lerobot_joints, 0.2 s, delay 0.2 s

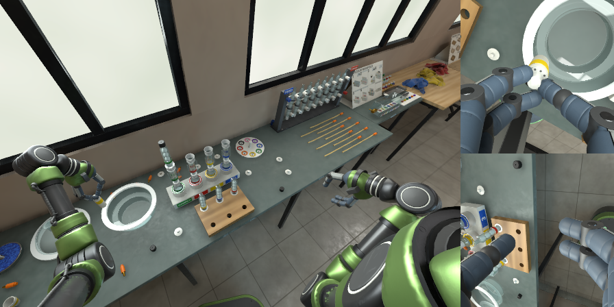R joints 59 4 134 68 -104 136, 391 -432 1108, 37 17 -91, -83 -38 -41, 41, tips 0 -29 145, 12 28 147, -12 28 147. L joints 28 32 89 34 -109 125, 579 433 1039, -15 3 -99, 71 -69 -13, 0, tips 0 9 145, 12 -13 148, -12 -2 144. Torso joints 687. Base. Camera 112 -14 1691, 66 -12 -74, -18 -98 0
{"right_j1.pos": 58.9, "right_j2.pos": 3.8, "right_j3.pos": 133.7, "right_j4.pos": 67.5, "right_j5.pos": -104.4, "right_j6.pos": 136.0, "right_grip.pos": 32, "right_thumb_x.pos": 0.0, "right_thumb_y.pos": -29.3, "right_thumb_z.pos": 145.2, "right_index_x.pos": 11.5, "right_index_y.pos": 28.4, "right_index_z.pos": 147.0, "right_middle_x.pos": -11.5, "right_middle_y.pos": 28.2, "right_middle_z.pos": 146.8, "left_j1.pos": 27.8, "left_j2.pos": 31.6, "left_j3.pos": 88.8, "left_j4.pos": 34.1, "left_j5.pos": -109.5, "left_j6.pos": 124.9, "left_grip.pos": 0, "left_thumb_x.pos": 0.0, "left_thumb_y.pos": 9.4, "left_thumb_z.pos": 145.3, "left_index_x.pos": 11.5, "left_index_y.pos": -12.6, "left_index_z.pos": 148.3, "left_middle_x.pos": -11.5, "left_middle_y.pos": -2.2, "left_middle_z.pos": 143.9, "t1.pos": 686.6, "forward.pos": 0.0, "left.pos": 0.0, "turn_left.pos": 0.0}

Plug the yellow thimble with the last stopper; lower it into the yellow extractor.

{"right_j1.pos": 59.0, "right_j2.pos": 3.7, "right_j3.pos": 133.7, "right_j4.pos": 67.6, "right_j5.pos": -104.4, "right_j6.pos": 136.0, "right_grip.pos": 32, "right_thumb_x.pos": 0.0, "right_thumb_y.pos": -30.0, "right_thumb_z.pos": 145.1, "right_index_x.pos": 11.5, "right_index_y.pos": 28.5, "right_index_z.pos": 146.9, "right_middle_x.pos": -11.5, "right_middle_y.pos": 28.3, "right_middle_z.pos": 146.7, "left_j1.pos": 15.5, "left_j2.pos": 40.3, "left_j3.pos": 83.8, "left_j4.pos": 35.1, "left_j5.pos": -110.3, "left_j6.pos": 125.3, "left_grip.pos": 0, "left_thumb_x.pos": 0.0, "left_thumb_y.pos": 1.5, "left_thumb_z.pos": 142.0, "left_index_x.pos": 11.5, "left_index_y.pos": 0.4, "left_index_z.pos": 143.3, "left_middle_x.pos": -11.5, "left_middle_y.pos": -2.6, "left_middle_z.pos": 144.1, "t1.pos": 686.6, "forward.pos": 0.0, "left.pos": 0.1, "turn_left.pos": 0.0}
